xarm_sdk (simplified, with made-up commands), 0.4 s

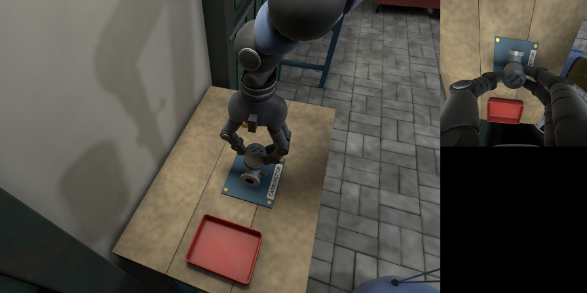R 717 -46 110, 0 -1 -100, -98 -19 0, 38, tips 0 -32 177, 15 28 178, -15 29 178. Camera 589 299 599, 33 -52 -79, -89 -45 -8
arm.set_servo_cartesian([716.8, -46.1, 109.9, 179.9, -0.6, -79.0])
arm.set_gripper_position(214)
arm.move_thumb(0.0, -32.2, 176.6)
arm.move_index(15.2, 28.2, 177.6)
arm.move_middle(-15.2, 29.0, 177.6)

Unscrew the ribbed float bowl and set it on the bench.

arm.set_servo_cartesian([715.3, -45.2, 114.7, 179.8, -0.2, -31.6])
arm.set_gripper_position(131)
arm.move_thumb(0.0, -5.8, 167.4)
arm.move_index(15.2, 11.4, 172.3)
arm.move_middle(-15.2, 10.6, 171.6)
